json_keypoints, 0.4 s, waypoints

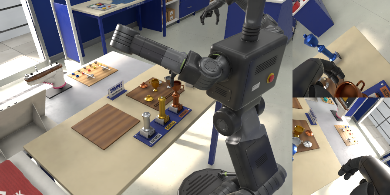R 520 -398 376, 1 0 -100, 71 71 0, 69, tips 15 5 124, 23 89 126, 7 88 126, -10 40 66, -21 39 60. L 336 61 203, 0 0 -100, -24 97 0, 65, tips 15 -7 124, 24 -87 125, 6 -87 125, -10 -41 66, -21 -39 60. Base. Camera -518 865 926, 67 -47 -58, -60 -80 -6
{"right": {"points": [518.8, -398.1, 495.8, 488.0, -429.7, 375.7, 551.0, -366.8, 375.9], "thumb": [14.8, 4.6, 124.3], "index": [23.5, 88.7, 125.6], "middle": [6.6, 88.5, 125.5], "ring": [-9.7, 40.5, 65.6], "little": [-21.4, 38.7, 59.9]}, "left": {"points": [336.5, 60.7, 323.4, 326.3, 102.5, 203.5, 346.7, 19.9, 203.2], "thumb": [15.1, -6.7, 124.2], "index": [23.7, -86.8, 125.3], "middle": [5.9, -86.7, 125.4], "ring": [-9.6, -40.6, 65.8], "little": [-21.4, -39.4, 59.6]}, "base": [0.0, 0.0, 0.000]}

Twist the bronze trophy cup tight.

{"right": {"points": [518.8, -397.3, 496.0, 487.9, -429.1, 375.9, 551.1, -366.1, 376.1], "thumb": [14.8, 3.2, 123.7], "index": [23.5, 88.6, 125.6], "middle": [6.6, 88.3, 125.5], "ring": [-9.7, 40.5, 65.5], "little": [-21.2, 38.7, 59.9]}, "left": {"points": [337.1, 61.2, 315.4, 315.2, 96.7, 195.5, 357.8, 25.7, 195.3], "thumb": [15.1, -8.7, 124.2], "index": [23.6, -84.8, 125.3], "middle": [5.9, -85.7, 125.3], "ring": [-9.6, -40.6, 66.0], "little": [-21.2, -39.4, 59.6]}, "base": [0.0, 0.1, 0.000]}
